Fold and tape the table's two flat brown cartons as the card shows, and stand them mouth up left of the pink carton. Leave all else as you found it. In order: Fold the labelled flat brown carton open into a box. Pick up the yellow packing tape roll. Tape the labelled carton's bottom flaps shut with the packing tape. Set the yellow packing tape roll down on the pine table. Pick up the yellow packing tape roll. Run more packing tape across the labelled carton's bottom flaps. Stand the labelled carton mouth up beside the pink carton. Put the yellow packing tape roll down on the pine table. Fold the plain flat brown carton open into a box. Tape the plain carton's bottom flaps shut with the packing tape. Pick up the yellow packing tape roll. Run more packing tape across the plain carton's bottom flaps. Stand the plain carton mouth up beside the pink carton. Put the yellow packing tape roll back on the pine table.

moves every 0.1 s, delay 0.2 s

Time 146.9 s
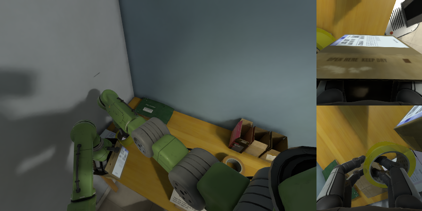C547 R462673363530595494416524451010t518486646i518512646m482513645r482487646e494598310 L443672323515599501481504402104t519562649i518442651m482443650r482561652e446632250

Ri503458467m503459471r503541473 Lt499527489i500459480m500450472
Ri503458467m503459471r503541473 Li500457479m500451471
Ri503458467m503459471r504541473 Lt499527490i500455478m500450470
Ri503458467m503459471r504541473 Li500453477
Ri503458467m503459471r504541473 Li500453475m500451470
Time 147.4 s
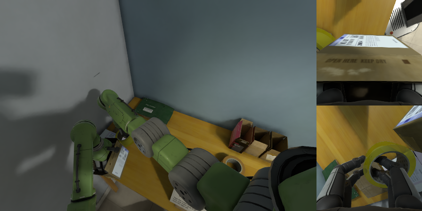C547 R462673363530595494416524451010t518486646i518512646m482513645r482487646e494598310 L443672323515599501481504402102t518560649i518442650m482438650r482560652e446632250

Ri503458467m503459471r504541473 Lt500529489i500454474
Ri503458467m503459471r504541473 Lt500530489i500455473
Ri503458466m503459471r504541473 Lt500531488i500454472
Ri503458466m503459471r504541473 Li500453471
R506498503i503458466m504459471r504541473
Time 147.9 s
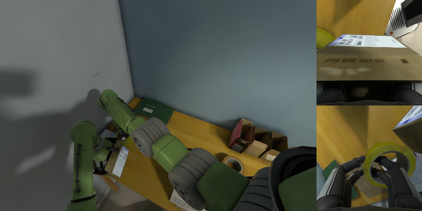C547 R462673363530595494416524451010t518486646i518512645m482513645r482487646e494598310 L443672323515599501481504402106t518558650i518437650m482436651r482558652e446632250

R517498515i503458467m504459471r504541473 Lt500532488i500452470
R528501523499496502500i503458467m504459471r504541473 Lt499532487
R536507519498486505500i503458467m504459471r504541473
R540511512498477507500i503458467m504459471r504541473 L502499499500500499500t499533486
